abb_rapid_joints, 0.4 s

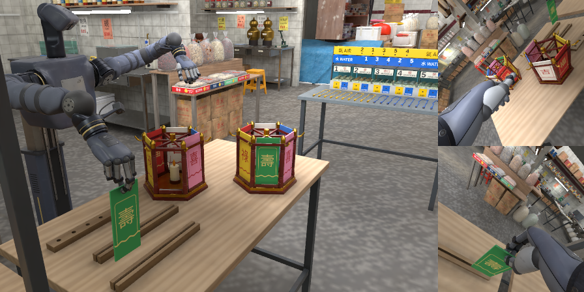R joints 109 53 -117 57 93 -48 20, 701 -503 265, 5 -1 -100, 97 -24 5, 0, tips 15 39 124, 24 53 126, 6 53 125, -10 40 60, -21 40 54. L joints 141 82 -119 116 103 -70 3, 456 333 351, 0 0 -100, -86 51 0, 0, tips 64 -96 80, 22 -63 93, 5 -64 98, -12 -60 93, -30 -54 80. Torso joints 728. Base. Camera 1205 -1152 652, -34 87 -34, 93 36 -1
T_ROB_R: MoveAbsJ [108.6,52.7,-116.7,56.9,92.7,-48.1,20.3], vmax, fine, tool0;
T_ROB_R: g_MoveTo 0.0;
T_ROB_R: Set_thumb [15.2,39.1,123.7];
T_ROB_R: Set_index [24.1,52.8,125.5];
T_ROB_R: Set_middle [6.1,53.3,124.8];
T_ROB_R: Set_ring [-9.8,40.0,59.7];
T_ROB_R: Set_little [-21.1,39.7,54.1];
T_ROB_L: MoveAbsJ [141.3,81.9,-119.2,115.6,103.4,-69.6,3.4], vmax, fine, tool0;
T_ROB_L: g_MoveTo 0.0;
T_ROB_L: Set_thumb [64.0,-96.1,79.9];
T_ROB_L: Set_index [22.4,-62.6,93.2];
T_ROB_L: Set_middle [5.0,-64.4,98.1];
T_ROB_L: Set_ring [-12.0,-59.6,93.2];
T_ROB_L: Set_little [-30.1,-54.3,80.2];
Set_torso [728.3];
Set_base [0.0,0.0,0.0];

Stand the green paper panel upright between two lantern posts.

T_ROB_R: MoveAbsJ [120.2,50.2,-122.0,74.5,79.3,-60.1,52.5], vmax, fine, tool0;
T_ROB_R: Set_thumb [17.1,54.1,118.1];
T_ROB_R: Set_index [21.9,45.2,122.1];
T_ROB_R: Set_middle [5.5,46.5,121.5];
T_ROB_R: Set_ring [-9.8,41.0,56.9];
T_ROB_R: Set_little [-21.3,41.1,51.6];
T_ROB_L: MoveAbsJ [141.3,81.9,-119.1,115.5,103.4,-69.7,3.3], vmax, fine, tool0;
T_ROB_L: Set_thumb [63.9,-96.1,80.0];
T_ROB_L: Set_index [22.3,-62.7,93.5];
T_ROB_L: Set_middle [5.0,-64.5,98.2];
T_ROB_L: Set_ring [-12.1,-59.0,92.5];
T_ROB_L: Set_little [-30.0,-53.5,80.1];
